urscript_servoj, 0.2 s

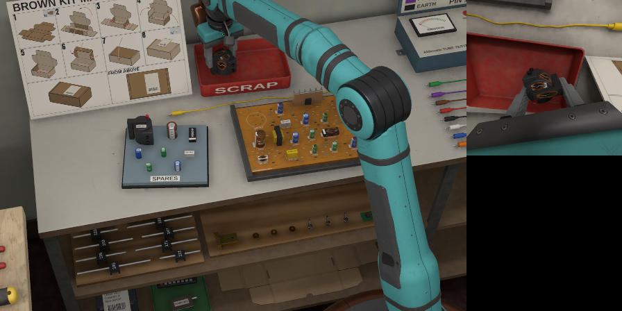R joints -25 22 81 0 77 5, 793 346 865, 0 0 -100, -34 94 0, 59. Camera -687 559 2287, 62 -10 -77, -16 -99 1
servoj([-0.4426, 0.3798, 1.4222, -0.0033, 1.3389, 0.0959])
rq_move(119)

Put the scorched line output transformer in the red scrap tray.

servoj([-0.4421, 0.3807, 1.4382, -0.0035, 1.3217, 0.0955])
rq_move(143)
